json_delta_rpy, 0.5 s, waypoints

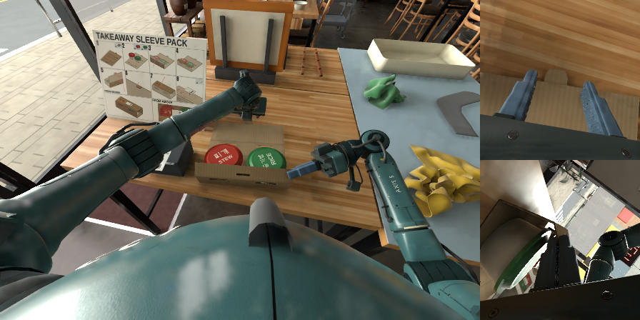R 402 -98 83, -29 89 -34, -77 -1 64, 1. L 667 39 61, 59 -1 -81, -2 -100 0, 51. Base. Head 7 52. Camera 104 9 507, 61 7 -79, 11 -99 0

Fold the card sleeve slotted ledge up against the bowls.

{"right": {"position": {"x": -6.5, "y": -1.2, "z": -10.0}, "rotation": {"roll": 0.2, "pitch": 14.5, "yaw": -0.4}, "grip": 0.00}, "left": {"position": {"x": 9.7, "y": -0.1, "z": -6.6}, "rotation": {"roll": 0.2, "pitch": 0.7, "yaw": 2.1}}}
